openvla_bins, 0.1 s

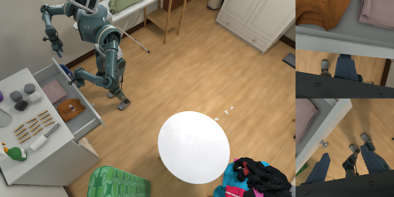R -756 -392 1483, -3 58 82, -12 -81 57, 65. L -589 -101 1442, -37 46 80, -59 -78 18, 0. Base. Camera 2134, 2 -47 -88

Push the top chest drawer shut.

127 128 128 128 128 128 150 121 134 125 125 125 130 0 128 128 128
